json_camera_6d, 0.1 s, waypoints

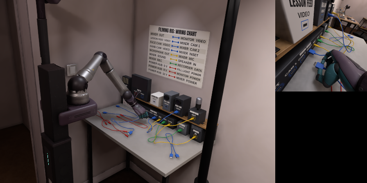R 51 210 1841, 21 77 60, 72 29 -63, 6, tips 19 32 107, 18 62 109, 6 44 63, -10 41 58, -20 38 54. Base. Camera 858, 5 -94 -34
{"arm": {"position": [0.051, 0.210, 1.841], "rotation": [0.663, -0.566, 0.490, 0.717, 0.293, -0.632], "gripper": 0.006, "thumb": [0.019, 0.032, 0.107], "index": [0.018, 0.062, 0.109], "middle": [0.006, 0.044, 0.063], "ring": [-0.010, 0.041, 0.058], "little": [-0.020, 0.038, 0.054]}, "base": [0.000, 0.000, 0.000]}

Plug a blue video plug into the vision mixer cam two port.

{"arm": {"position": [0.064, 0.219, 1.858], "rotation": [0.663, -0.567, 0.489, 0.717, 0.294, -0.632], "gripper": 0.000, "thumb": [0.021, 0.060, 0.088], "index": [0.024, 0.034, 0.088], "middle": [0.006, 0.045, 0.063], "ring": [-0.010, 0.041, 0.057], "little": [-0.020, 0.038, 0.054]}, "base": [0.000, 0.000, 0.001]}
